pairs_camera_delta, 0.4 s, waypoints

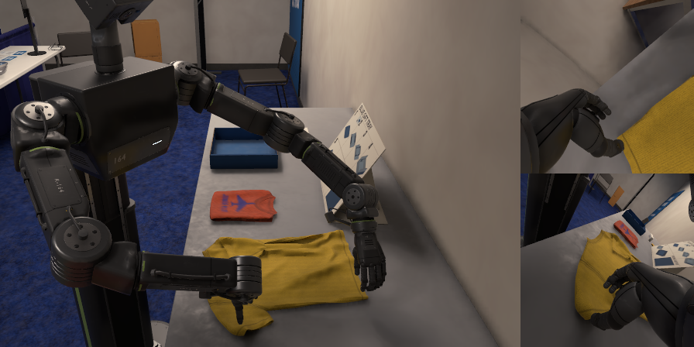R -45 306 1014, 1 89 46, -3 -46 89, 44, tips 13 11 104, 18 68 105, 3 68 105, -11 68 102, -23 70 92. L 248 259 1107, 0 89 46, -13 -46 88, 44, tips 13 -11 104, 18 -67 106, 4 -68 105, -10 -68 102, -24 -70 92. Base. Camera 808, 1 -89 -46

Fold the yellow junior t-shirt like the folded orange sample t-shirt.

R: position x=-2 y=+48 z=+25 rotation rx=+0.1 ry=-0.3 rz=+0.7 grip=-1 thumb thumb_x=+0 thumb_y=+0 thumb_z=+0 middle middle_x=+1 middle_y=+0 middle_z=+0 ring ring_x=+0 ring_y=+0 ring_z=+0 little little_x=-1 little_y=+0 little_z=+0 | L: position x=+1 y=+47 z=+27 rotation rx=-0.1 ry=-0.5 rz=+0.2 grip=+1 thumb thumb_x=+0 thumb_y=+0 thumb_z=+0 index index_x=+0 index_y=+0 index_z=+0 middle middle_x=-1 middle_y=+0 middle_z=+0 ring ring_x=+0 ring_y=+0 ring_z=+0 little little_x=+0 little_y=+0 little_z=+0 | base forward=+0 left=+0 turn_left=+0.0
